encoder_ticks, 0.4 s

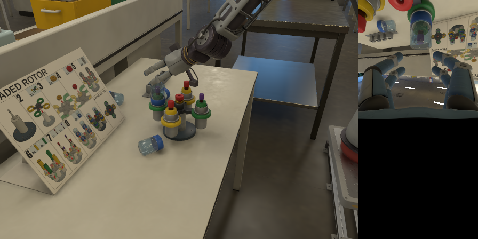R joints -5 25 118 -124 26 50, 954 -40 211, 76 -31 -57, 35 94 -4, 61, tips 18 -39 146, 18 39 146, -18 39 146, -18 -39 146. Torso joints 385. Base. Camera 611 827 601, 25 -81 -52, -95 -30 0
1997,2333,3392,638,2346,2620,61,18,-39,146,18,39,146,-18,39,146,-18,-39,146,385,0,0,2048

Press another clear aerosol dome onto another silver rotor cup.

1995,2360,3330,793,2466,2265,62,18,-39,146,18,39,146,-18,40,146,-18,-39,146,385,0,0,2048
